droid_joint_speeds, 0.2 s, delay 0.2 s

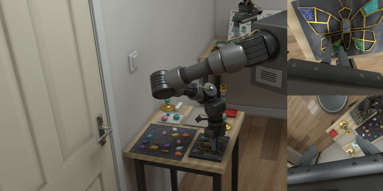R joints 133 8 -86 126 -69 39 -143, 315 -32 485, 0 0 -100, 0 100 0, 110. L joints 66 36 -124 130 -62 -45 4, 253 255 29, 0 1 -100, 9 -100 -1, 17. Torso joints 856. Camera -698 1339 989, 73 -54 -42, -62 -78 -9

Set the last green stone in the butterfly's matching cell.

[0.00, 0.00, 0.00, 0.00, 0.00, 0.00, 0.00, 0.00, 0.00, 0.01, 0.00, 0.00, 0.01, 0.00, -0.01, 0.69, 0.001]
